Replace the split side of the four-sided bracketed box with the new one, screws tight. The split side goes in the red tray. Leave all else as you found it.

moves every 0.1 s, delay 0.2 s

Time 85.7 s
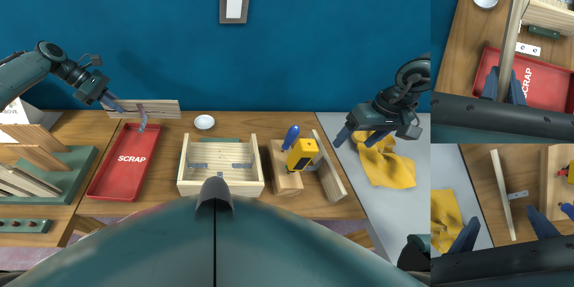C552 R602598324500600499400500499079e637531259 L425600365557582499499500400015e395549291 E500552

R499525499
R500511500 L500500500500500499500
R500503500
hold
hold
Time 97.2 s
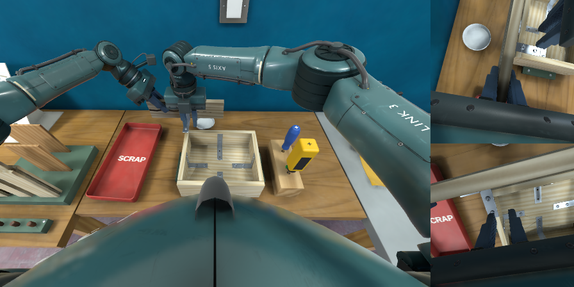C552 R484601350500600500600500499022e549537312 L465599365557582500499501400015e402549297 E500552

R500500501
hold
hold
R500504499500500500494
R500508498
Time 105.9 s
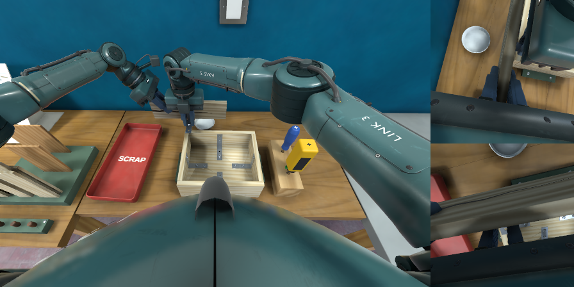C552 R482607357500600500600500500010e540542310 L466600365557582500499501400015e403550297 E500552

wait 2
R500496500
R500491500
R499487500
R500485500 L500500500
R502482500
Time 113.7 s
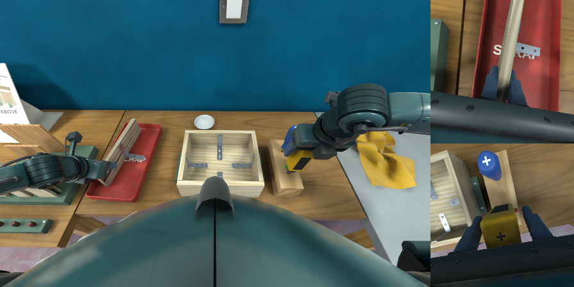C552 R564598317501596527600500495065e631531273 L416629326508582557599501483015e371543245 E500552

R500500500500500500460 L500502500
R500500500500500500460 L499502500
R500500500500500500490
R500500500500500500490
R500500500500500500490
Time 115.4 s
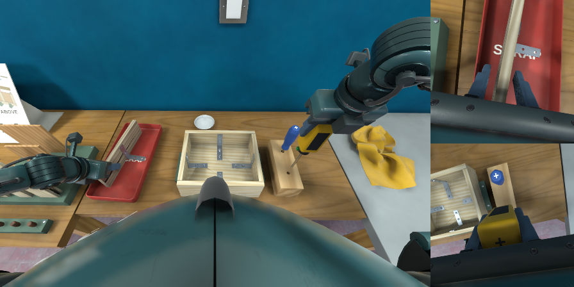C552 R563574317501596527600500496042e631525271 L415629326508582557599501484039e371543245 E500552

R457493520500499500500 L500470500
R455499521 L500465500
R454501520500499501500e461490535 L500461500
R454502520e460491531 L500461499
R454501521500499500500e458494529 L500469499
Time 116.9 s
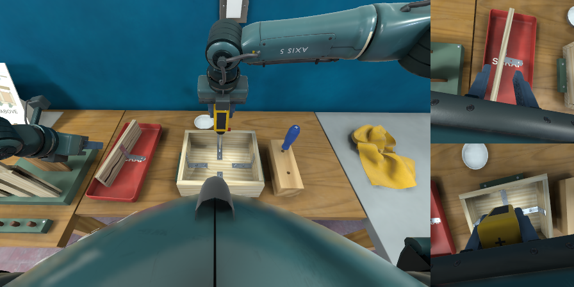C552 R510585342500597526600500499042e581520310 L416600326508582557599501484039e370534235 E500552

hold
hold
hold
R500502499
R500506498
R500507497
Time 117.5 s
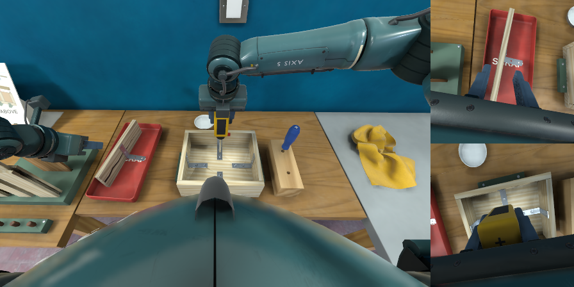C552 R510589342500597526600500500042e581523310 L416600326508582557599501484039e370534235 E500552

R500505498
R500504500
R500504500
hold
hold
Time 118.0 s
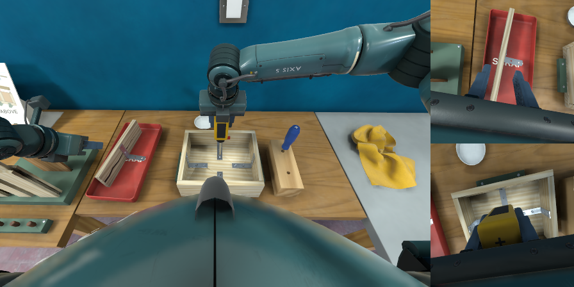C552 R510593341500597526600500499042e581525311 L416600326508582557599501484039e370534235 E500552

R500503500
R500505500
R500506500
R501508500
R501508500
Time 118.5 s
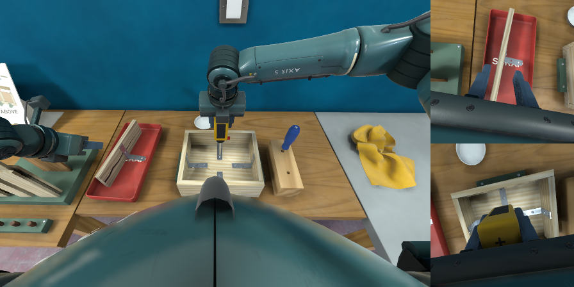C552 R510593342500597526600500500042e581525311 L416600326508582557599501484039e370534235 E500552

hold
R501509500
hold
R501509500
hold
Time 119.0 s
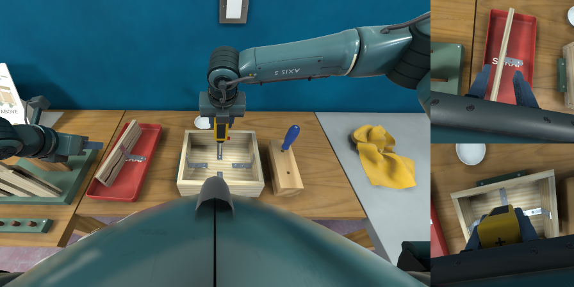C552 R510594342500597526600500500042e581526311 L416600326508582557599501484039e370534235 E500552

R500509500
hold
R501509500
R501509500
hold
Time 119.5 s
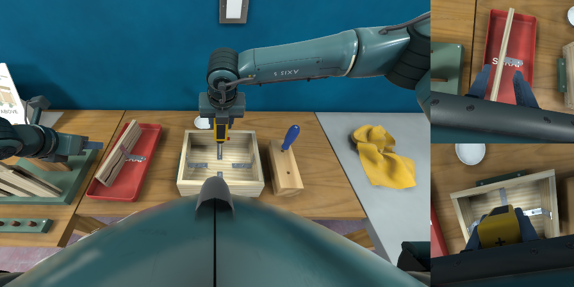C552 R510594342501597526600500500042e581526311 L416600326508582557599501484039e370534235 E500552

R501509500
hold
R501509500
hold
R501509500
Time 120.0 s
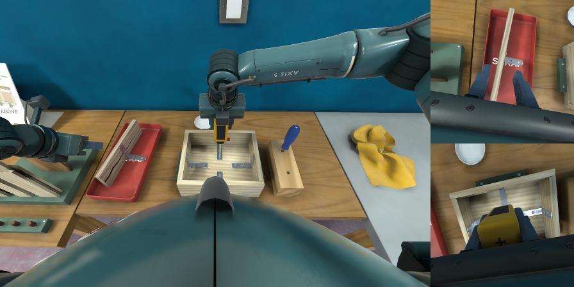C552 R510595342500597526600500500042e581526311 L416600326508582557599501484039e370534235 E500552

hold
hold
hold
hold
R501507500
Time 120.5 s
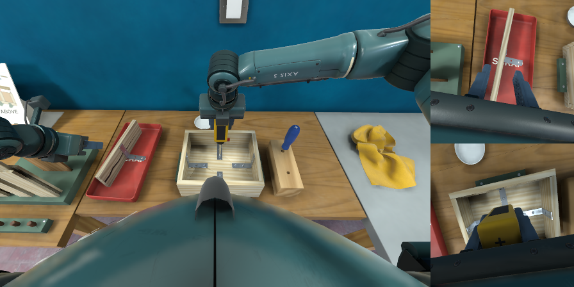C552 R510595342500597526600500500042e581526311 L416600326508582557599501484039e370534235 E500552

hold
hold
hold
hold
R501507500
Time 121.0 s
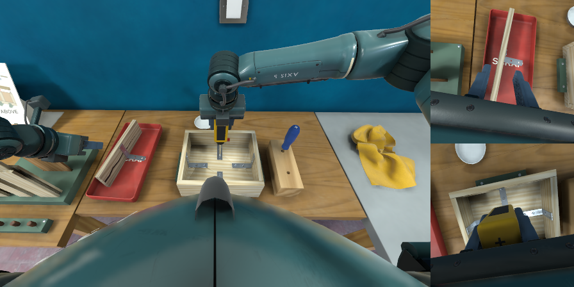C552 R510595342500597526600500501042e581527311 L416600326508582557599501484039e370534235 E500552

hold
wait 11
R501505500500501500500
R500502500500500500500
R500501500500499500500
R500499500500497500500
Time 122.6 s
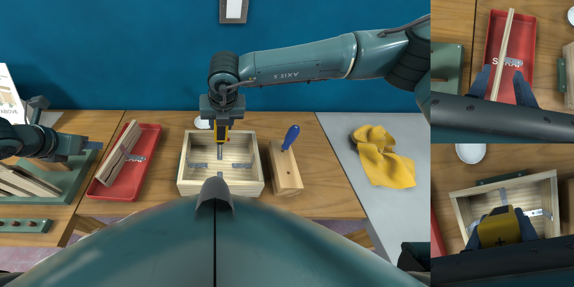C552 R510595342500596526600500501042e581526311 L416600326508582557599501484039e370534235 E500552

R500499500500495500500
R500498500500495500500
R500495500
R500491500500500500500
R500488501500505500500
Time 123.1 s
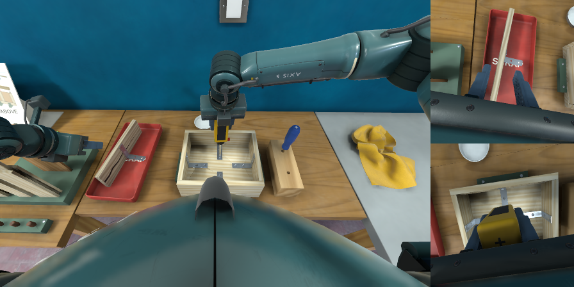C552 R510595341498597526600500508042e582526311 L416600326508582557599501484039e370534235 E500552

R501487502500508501500
R501491507500506501500
R501496513
R500499516
R500499514
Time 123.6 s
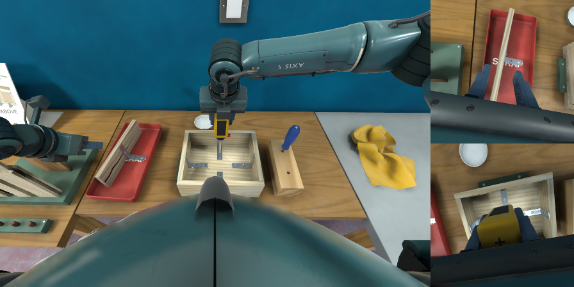C552 R510590343499597526600501500042e582524310 L416600326508582557599501484039e370534235 E500552

R500499508
hold
hold
hold
R500502499499500499500
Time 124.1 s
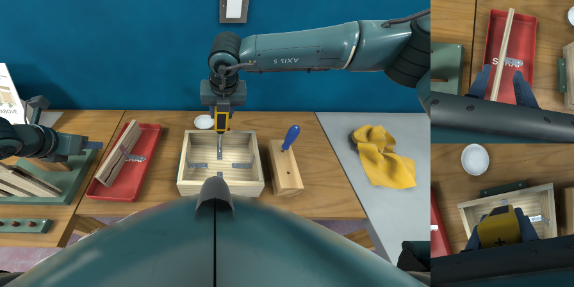C552 R510590349499597526600501500042e580525311 L416600326508582557599501484039e370534235 E500552

R500505499
R500506500
R500504500
R500503500
R500503499
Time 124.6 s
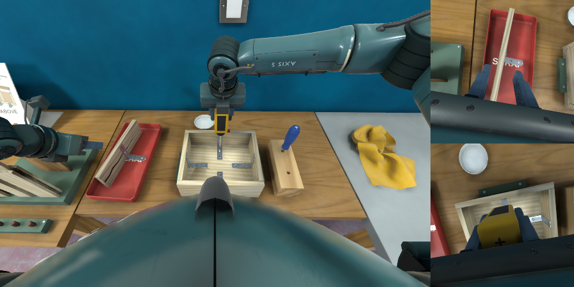C552 R510592348500597525600500500042e580526311 L416600326508582557599501484039e370534235 E500552

hold
hold
hold
R500504500
R500506500
R500507499
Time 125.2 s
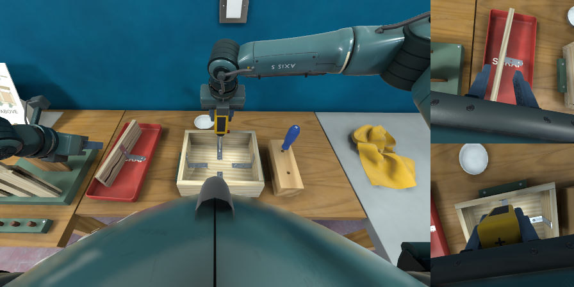C552 R510593349500597526600500500042e580527311 L416600326508582557599501484039e370534235 E500552

R501508499
R501509499
hold
R501509500
R501509500
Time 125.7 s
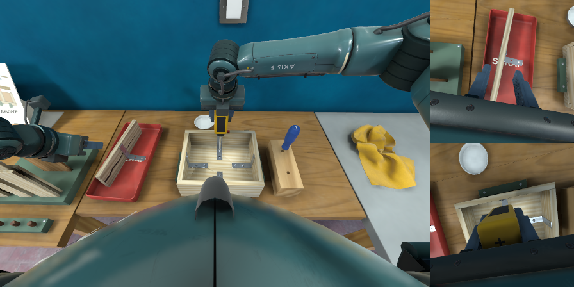C552 R510593349500596526600500500042e580527312 L416600326508582557599501484039e370534235 E500552

R501509500
R501510500
hold
hold
R500509500
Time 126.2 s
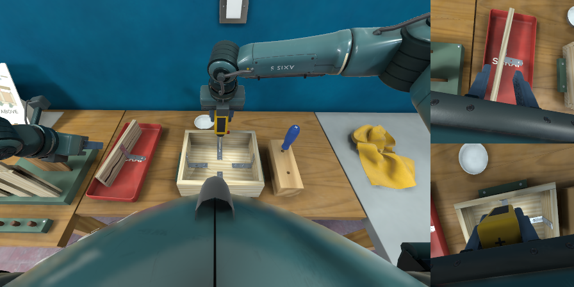C552 R510594349500597526600500500042e580527312 L416600326508582557599501484039e370534235 E500552

R500509500
R501509499
R501509499499501500500
R501509500
R500509500
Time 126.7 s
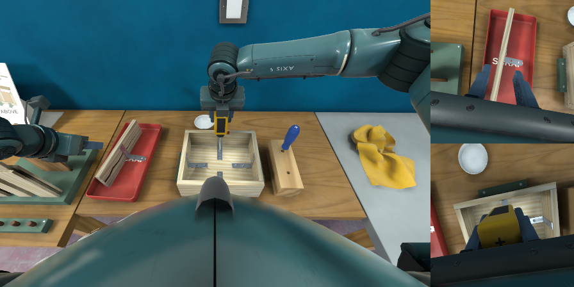C552 R510594349500596526600500500042e579527312 L416600326508582557599501484039e370534235 E500552

R500510500
hold
hold
R501509499
hold
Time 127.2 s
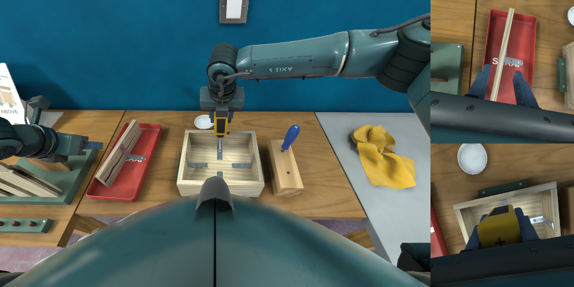C552 R510595349500597526600500499042e579528312 L416600326508582557599501484039e370534235 E500552

hold
R500508500
hold
hold
hold
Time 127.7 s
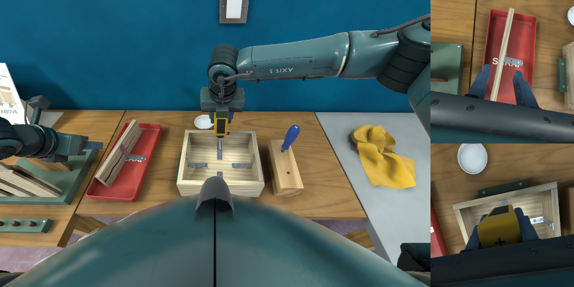C552 R510595349500597526600500500042e579528312 L416600326508582557599501484039e370534235 E500552

hold
hold
hold
hold
hold
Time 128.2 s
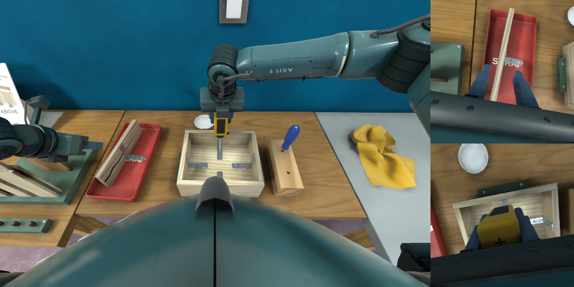C552 R510595349500597526600500501042e579528312 L416600326508582557599501484039e370534235 E500552

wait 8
R501507500
R501505500499501500500
R500503500499500500500
R500501500500499500500
R500500499500497499500
R500499500500495499500
R500497500499495500500
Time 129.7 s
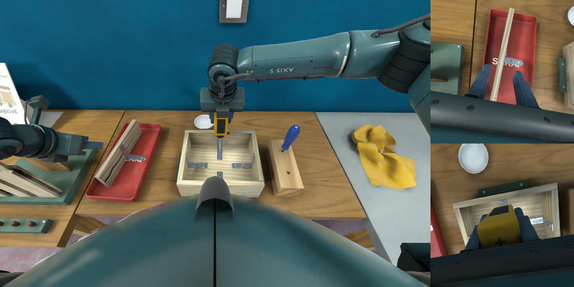C552 R510595348499596526600500502042e580528311 L416600326508582557599501484039e370534235 E500552

R500493500499497500500
R500486500
R499473500
R500462500e502478496
R502453500
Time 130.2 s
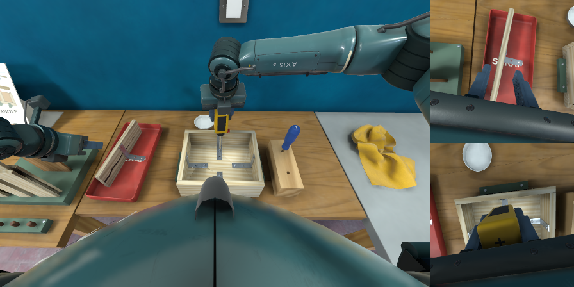C552 R510591348498597525600500508042e580526311 L416600326508582557599501484039e370534235 E500552

R506451498
R520464489500502500500
R536482480500503500500
R545493476500503500500
R548498474500503500500
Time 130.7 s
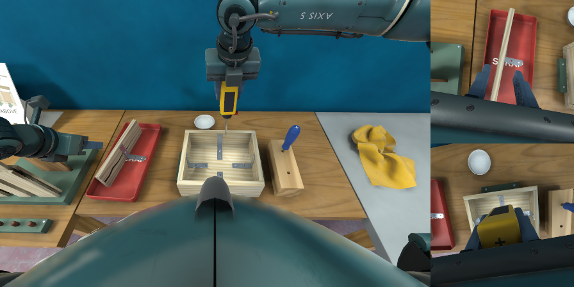C552 R518569344499597526600500506042e590514306 L416600326509582557599501484039e370534235 E500552

R548500473500504500500
R547500473500504499500e543501470
R547500474499503499500e542502466
R547500474499503500500e541507462
R548501474499504500500e540511458
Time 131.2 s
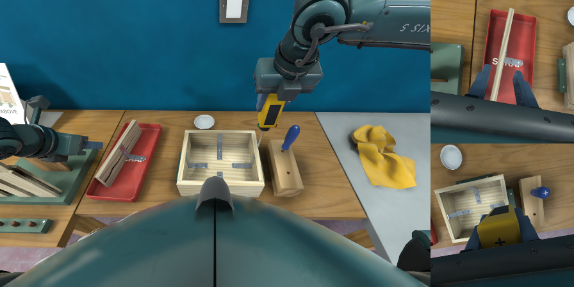C552 R541569331500596526600500501042e610515294 L416600326508582557599501484039e370534235 E500552

R545503475e536513457
R533512481500502499500
R520520489500502499500
R508523495
R502519498
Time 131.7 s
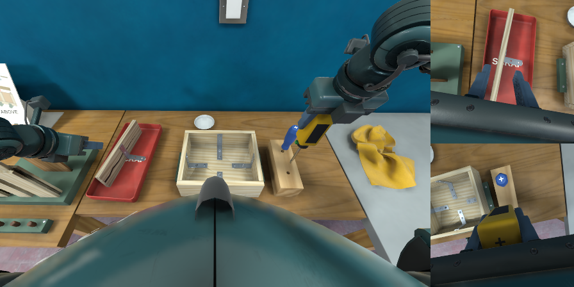C552 R563573319501597526600500496042e629521274 L416600326508582557599501484039e370534235 E500552

R500511499
hold
hold
hold
R500503499500500501500
R500507497
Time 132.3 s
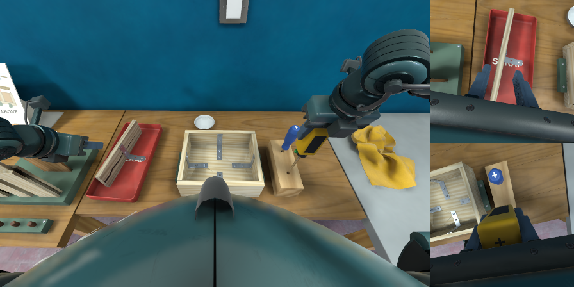C552 R564580318501597525600500495042e631525272 L416600326508582557599501484039e370534235 E500552

R500509497
R500509499501500500500
R499511500
R499513499
R500517499
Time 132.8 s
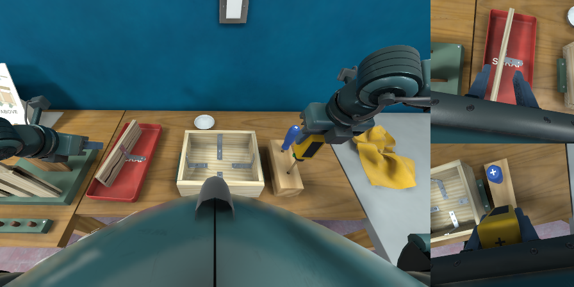C552 R564585317501596526600501495042e631527271 L416600326508582557599501484039e370534235 E500552

R500522499
R500522500
R499519500e500504502
R499514499e498502503
R499508499e500501501
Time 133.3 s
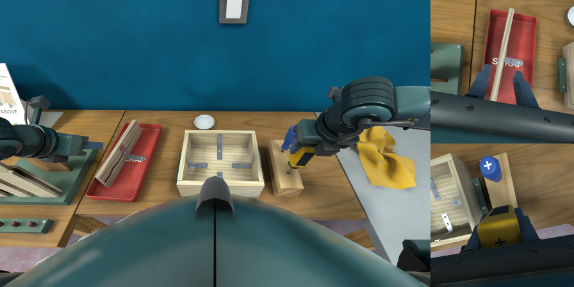C552 R564595317501596526600501495042e631530272 L416600326508582557599501484039e370534235 E500552

R499504499
hold
hold
hold
R499500500499500501526
hold
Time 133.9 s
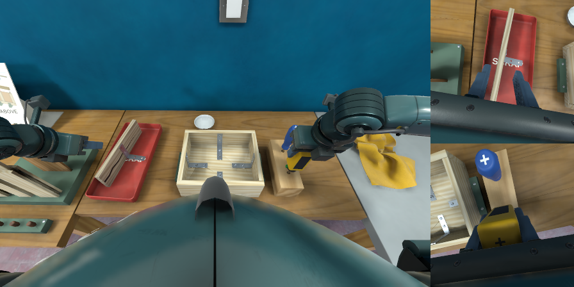C552 R564599317501596527600500495042e630531273 L416600326508582557599501484039e370534235 E500552

hold
R501500500
hold
hold
hold
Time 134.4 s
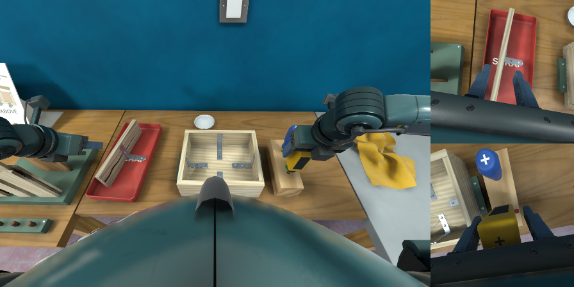C552 R564599317500597526600501495068e630531273 L416600326508582557599501484039e370534235 E500552

hold
R500496500
R500489500
R500478500
R500465500
R500456500
R500454501
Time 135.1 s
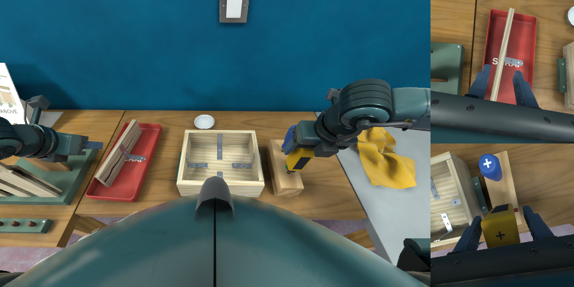C552 R564594317500597526600501495068e631529272 L416600326508582557599501484039e370534235 E500552

R500461501500500500531
R500474500
R500485500
Re499494500
hold
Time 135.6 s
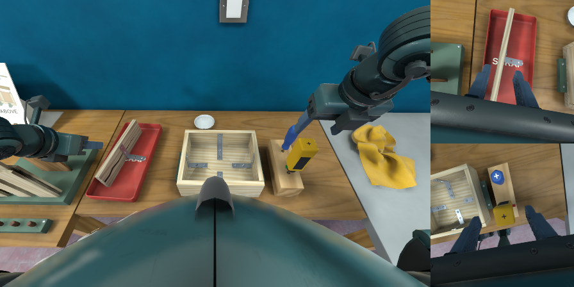C552 R564573317500597526600501495078e631523270 L416600326508582557599501484039e370534235 E500552

hold
hold
hold
hold
hold
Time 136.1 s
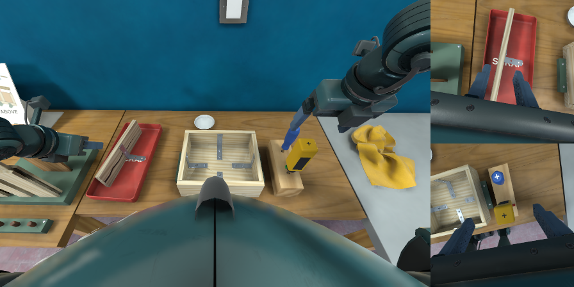C552 R564572317500597526600501495099e631522270 L416600326508582557599501484039e370534235 E500552

hold
hold
hold
hold
hold
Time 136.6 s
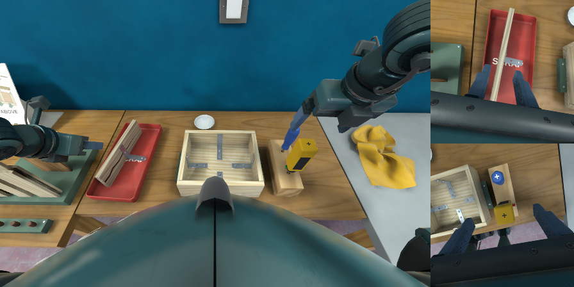C552 R564572317500597526600501495099e631522270 L416600326508582557599501484039e370534235 E500552

done
